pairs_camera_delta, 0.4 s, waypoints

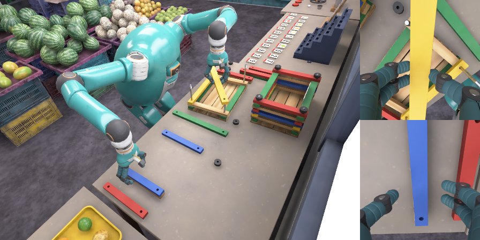R -172 201 857, 9 71 69, -56 61 -56, 62, tips 0 -40 145, 12 39 146, -12 39 146. L 172 -183 1028, 11 71 69, -99 15 1, 22, tips 0 20 145, 12 -20 146, -12 -20 146. Base. Camera 1585, -10 -71 -69

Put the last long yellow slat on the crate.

R: position x=+0 y=+0 z=+0 grip=+1 thumb thumb_x=+0 thumb_y=+1 thumb_z=+0 index index_x=+0 index_y=+0 index_z=+0 middle middle_x=+0 middle_y=+0 middle_z=+0 | L: position x=+53 y=-38 z=+32 rotation rx=+3.3 ry=+19.4 rz=+18.9 grip=-15 thumb thumb_x=+0 thumb_y=-19 thumb_z=-8 index index_x=+0 index_y=+16 index_z=-6 middle middle_x=+0 middle_y=+16 middle_z=-6
